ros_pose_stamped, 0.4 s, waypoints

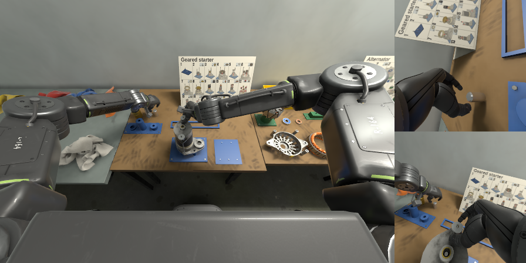R 479 56 206, 1 50 -87, 100 -2 0, 20, tips 13 17 105, 12 62 106, 6 36 61, -8 34 53, -18 33 49. L 665 252 67, 23 29 -93, -79 62 0, 21, tips 13 -16 104, 13 -63 106, 5 -37 63, -8 -34 56, -18 -33 50. Base. Head 0 56. Camera 126 1 630, 56 0 -83, 0 -100 0
right_pose: {position: {x: 0.4791, y: 0.0561, z: 0.2057}, orientation: {x: -0.689, y: -0.678, z: -0.184, w: 0.180}}
right_gripper: {position: 0.0196}
right_thumb: {thumb_x: 0.0134, thumb_y: 0.0167, thumb_z: 0.1047}
right_index: {index_x: 0.0124, index_y: 0.0617, index_z: 0.1057}
right_middle: {middle_x: 0.0056, middle_y: 0.0360, middle_z: 0.0615}
right_ring: {ring_x: -0.0085, ring_y: 0.0342, ring_z: 0.0530}
right_little: {little_x: -0.0183, little_y: 0.0325, little_z: 0.0488}
left_pose: {position: {x: 0.6652, y: 0.2522, z: 0.0670}, orientation: {x: -0.430, y: 0.882, z: 0.082, w: 0.172}}
left_gripper: {position: 0.0210}
left_thumb: {thumb_x: 0.0126, thumb_y: -0.0163, thumb_z: 0.1041}
left_index: {index_x: 0.0128, index_y: -0.0627, index_z: 0.1057}
left_middle: {middle_x: 0.0055, middle_y: -0.0369, middle_z: 0.0627}
left_ring: {ring_x: -0.0085, ring_y: -0.0342, ring_z: 0.0558}
left_little: {little_x: -0.0182, little_y: -0.0327, little_z: 0.0504}
base: {forward: 0.0000, left: 0.0000, turn_left: 0.000}
head: {pan: 0.000, tilt: 0.978}

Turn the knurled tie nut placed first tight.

right_pose: {position: {x: 0.4791, y: 0.0561, z: 0.2037}, orientation: {x: -0.571, y: -0.780, z: -0.151, w: 0.208}}
right_gripper: {position: 0.0217}
right_thumb: {thumb_x: 0.0117, thumb_y: 0.0143, thumb_z: 0.1049}
right_index: {index_x: 0.0123, index_y: 0.0617, index_z: 0.1057}
right_middle: {middle_x: 0.0056, middle_y: 0.0361, middle_z: 0.0617}
right_ring: {ring_x: -0.0085, ring_y: 0.0345, ring_z: 0.0540}
right_little: {little_x: -0.0179, little_y: 0.0328, little_z: 0.0504}
left_pose: {position: {x: 0.6652, y: 0.2526, z: 0.0667}, orientation: {x: -0.430, y: 0.883, z: 0.082, w: 0.172}}
left_gripper: {position: 0.0205}
left_thumb: {thumb_x: 0.0125, thumb_y: -0.0161, thumb_z: 0.1038}
left_index: {index_x: 0.0128, index_y: -0.0626, index_z: 0.1057}
left_middle: {middle_x: 0.0055, middle_y: -0.0369, middle_z: 0.0630}
left_ring: {ring_x: -0.0085, ring_y: -0.0343, ring_z: 0.0559}
left_little: {little_x: -0.0179, little_y: -0.0327, little_z: 0.0495}
base: {forward: 0.0001, left: 0.0000, turn_left: 0.000}
head: {pan: 0.001, tilt: 0.976}
